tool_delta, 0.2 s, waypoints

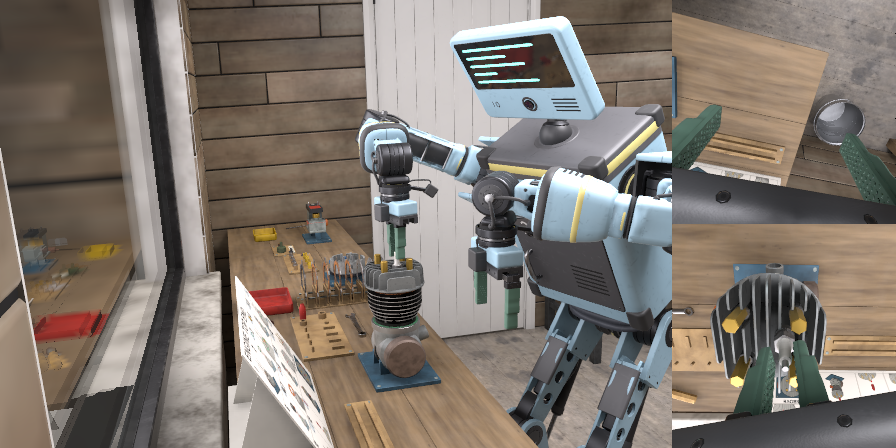R 115 379 1322, 0 100 -1, 42 0 -91, 19. L 260 408 1027, -1 100 1, 19 1 -98, 110. Base. Camera 672, -1 23 97, 100 6 0

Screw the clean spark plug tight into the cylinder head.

R500500500500500446500 L500500500 B500500500
